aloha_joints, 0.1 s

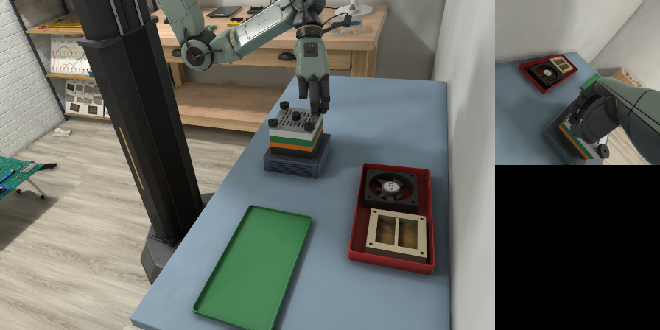R joints -14 9 109 -38 -107 66, 552 -2 151, 0 0 -100, 39 -92 0, 19, tips 15 37 148, 32 74 149, 8 75 150, -13 52 68. Torso joints 757. Camera 876 -818 623, -46 66 -60, 86 50 -12
[-0.248, 0.149, 1.907, -0.668, -1.861, 1.153, 0.16, 0.015, 0.037, 0.148, 0.032, 0.074, 0.149, 0.008, 0.075, 0.150, -0.013, 0.052, 0.068, 0.757]

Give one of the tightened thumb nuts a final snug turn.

[-0.250, 0.152, 1.910, -0.671, -1.867, 1.153, 0.17, 0.016, 0.037, 0.148, 0.032, 0.075, 0.149, 0.008, 0.077, 0.150, -0.013, 0.052, 0.068, 0.757]
